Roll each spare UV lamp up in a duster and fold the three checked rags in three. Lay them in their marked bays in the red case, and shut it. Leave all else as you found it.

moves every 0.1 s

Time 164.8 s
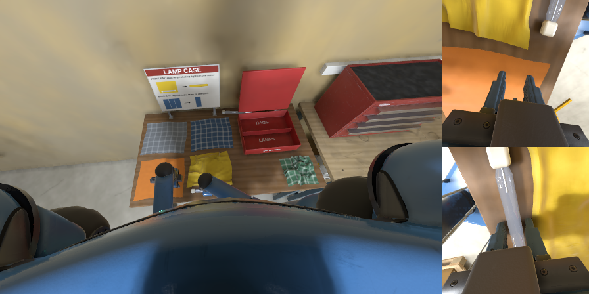C562 R482726295500600500497500600031e549649256 L437713304499600501504501400031e447647224 E494563

hold
R500494500 L502501501
R500488500 L505502501
R501486500 L507502501
R501486500 L509503501
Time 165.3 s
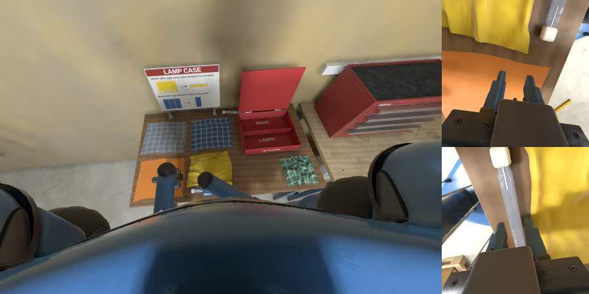C562 R483721295500600500497500600031e550649256 L440714304499600500504500400031e447647225 E494563

R502489500 L511503502
R505493502 L513504503
R516497509 L517504504
R527499516 L520505504
R534499520 L521505505
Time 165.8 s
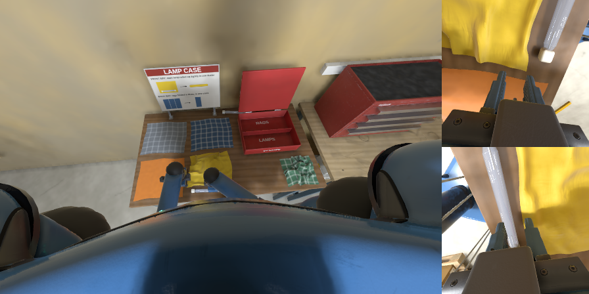C562 R491719300500600500497500600031e554649253 L449717306499600500504500400031e444647226 E494563

R537499522 L521505505
R531501518 L517506503500500499500
R522502512 L512507502
R514505508 L507509501
R509509505 L504510501499500499500
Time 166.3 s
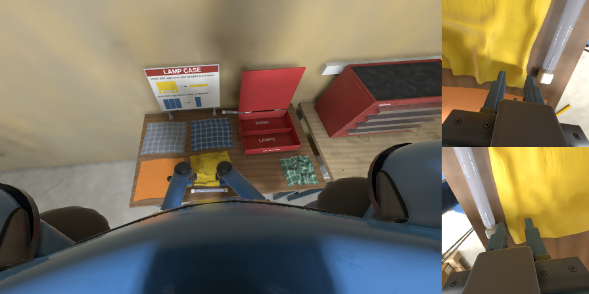C562 R504720308500600500497500600031e557649249 L456721307499600500504500400031e442648230 E494563

R505511503 L503510501
R503510501 L502509501
R501506501 L501505500500501500500
hold
hold
hold
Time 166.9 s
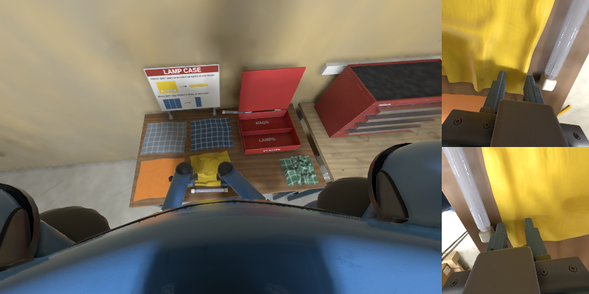C562 R505724309500600500497500600031e557649250 L456724308500600499504499400031e443648231 E494563

hold
R500501499 L500501500
R500504499 L500504499
R501505499 L500505499
R500503499 L500503498
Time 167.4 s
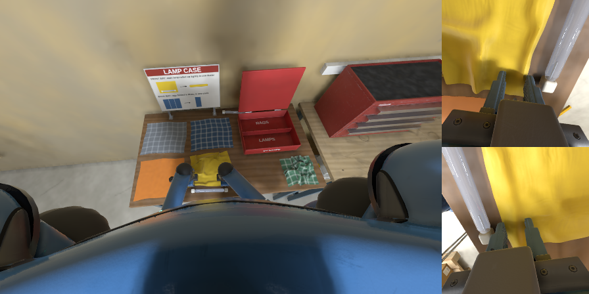C562 R506725308500600500497500600031e557649249 L456725307500600500504500400031e443648231 E494563

R500502499 L500502499
hold
L500501500
L500501500
R500500500 L501501500
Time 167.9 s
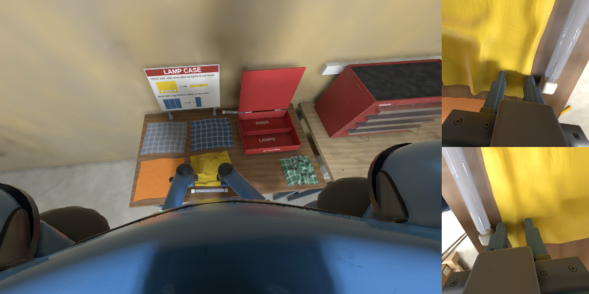C562 R506726308500600500497500600031e557649249 L456726307500600499504499400031e443648231 E494563

R500501500 L501501500
L500501500
hold
hold
L500500500
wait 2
R500500499500500500491 L500500500500500500490
hold
